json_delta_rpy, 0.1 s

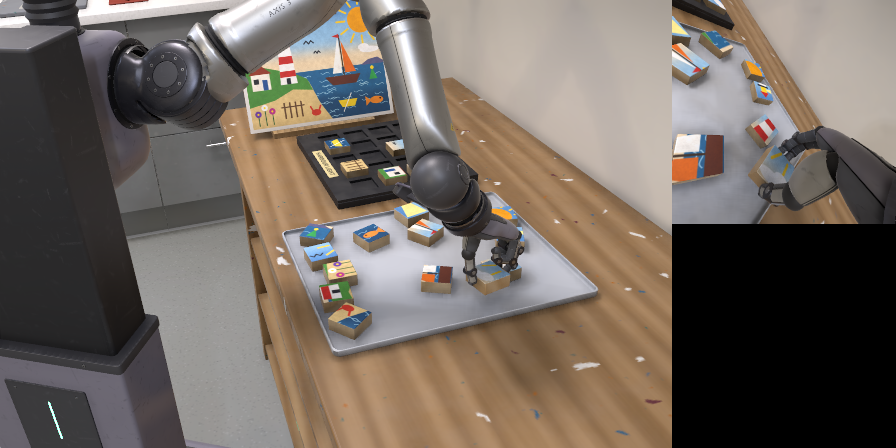R 94 -571 56, 0 0 -100, 68 -73 0, 38, tips 12 14 105, 20 65 105, 5 65 105, -8 34 52. Base. Camera -721 -599 610, 83 25 -51, 26 -96 -5

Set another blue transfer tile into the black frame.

{"arm": {"position": {"x": 22.1, "y": 11.1, "z": 4.1}, "grip": 0.29, "thumb": {"thumb_x": 0.0, "thumb_y": -5.4, "thumb_z": 2.1}, "index": {"index_x": 1.0, "index_y": 2.8, "index_z": 1.0}, "middle": {"middle_x": 0.1, "middle_y": 1.8, "middle_z": 1.0}}}
